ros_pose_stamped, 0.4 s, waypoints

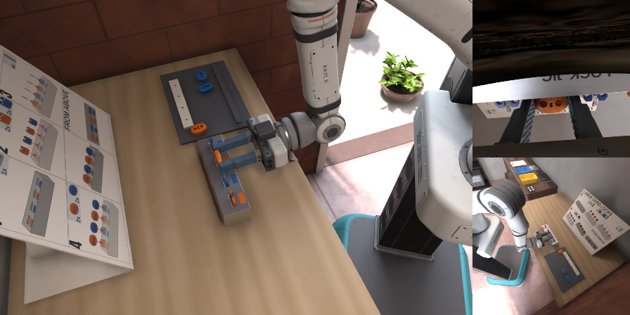R 83 -502 61, 54 -84 -9, 84 54 -1, 37. Base. Camera 542 -318 664, -60 -20 -78, -26 97 -5
pose: {position: {x: 0.0828, y: -0.5021, z: 0.0608}, orientation: {x: 0.352, y: 0.647, z: -0.326, w: 0.592}}
gripper: {position: 0.0370}
base: {forward: 0.0000, left: 0.0000, turn_left: 0.000}

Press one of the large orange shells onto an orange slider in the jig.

pose: {position: {x: 0.0826, y: -0.5011, z: 0.0602}, orientation: {x: 0.352, y: 0.648, z: -0.326, w: 0.592}}
gripper: {position: 0.0520}
base: {forward: 0.0003, left: 0.0000, turn_left: 0.000}
